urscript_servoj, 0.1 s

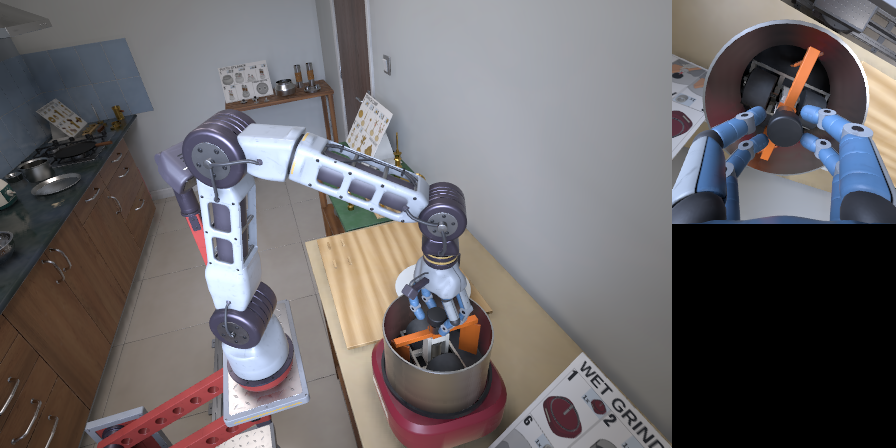R joints 27 6 109 0 65 -142, 677 -205 269, 0 0 -100, -41 91 0, 38, tips 18 -27 146, 18 27 147, -18 27 146, -18 -27 147. Torso joints 402. Base. Camera 419 -671 870, 14 81 -56, 96 -25 -12
servoj([0.4789, 0.1031, 1.8951, -0.0053, 1.1423, -2.4717])
rq_move(178)
set_thumb([0.018, -0.027, 0.146])
set_index([0.018, 0.027, 0.147])
set_middle([-0.018, 0.027, 0.146])
set_ring([-0.018, -0.027, 0.147])
set_torso([0.402])
set_base([0.000, 0.000, 0.0000])

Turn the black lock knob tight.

servoj([0.4785, 0.1023, 1.8954, -0.0057, 1.1426, -2.4673])
rq_move(180)
set_thumb([0.018, -0.026, 0.146])
set_index([0.018, 0.025, 0.147])
set_middle([-0.018, 0.026, 0.146])
set_ring([-0.018, -0.025, 0.147])
